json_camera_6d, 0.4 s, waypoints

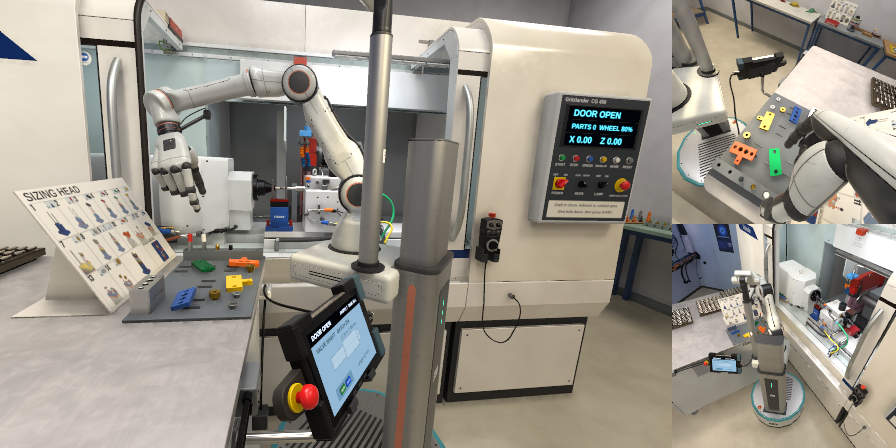R -414 -82 981, 19 84 51, 22 47 -86, 68, tips 21 5 177, 21 128 178, 9 62 105, -14 57 94, -31 56 85. Base. Camera 1273, 4 -98 -20
{"arm": {"position": [-0.414, -0.082, 0.981], "rotation": [0.957, -0.273, 0.094, 0.218, 0.470, -0.855], "gripper": 0.068, "thumb": [0.021, 0.005, 0.177], "index": [0.021, 0.128, 0.178], "middle": [0.009, 0.062, 0.105], "ring": [-0.014, 0.057, 0.094], "little": [-0.031, 0.056, 0.085]}, "base": [0.000, 0.000, 0.000]}

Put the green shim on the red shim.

{"arm": {"position": [-0.413, 0.016, 0.951], "rotation": [0.765, -0.414, 0.493, 0.610, 0.219, -0.762], "gripper": 0.069, "thumb": [0.021, 0.005, 0.177], "index": [0.021, 0.128, 0.178], "middle": [0.009, 0.062, 0.105], "ring": [-0.014, 0.057, 0.093], "little": [-0.030, 0.056, 0.084]}, "base": [0.000, 0.000, 0.000]}
